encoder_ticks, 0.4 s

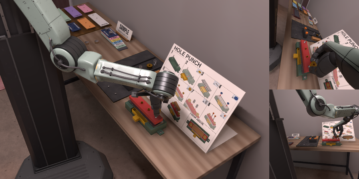R joints -45 22 70 36 -102 -104, 335 412 101, -1 0 -100, -89 45 1, 19, tips 19 36 148, 31 71 149, 8 76 149, -14 52 67. Torso joints 815. Base. Camera 1073 6 921, -70 30 -65, 39 92 0
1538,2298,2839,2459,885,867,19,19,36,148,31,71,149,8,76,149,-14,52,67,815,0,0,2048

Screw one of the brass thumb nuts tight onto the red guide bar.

1538,2290,2842,2459,897,859,4,21,52,143,29,63,146,7,67,146,-14,52,67,815,0,0,2048
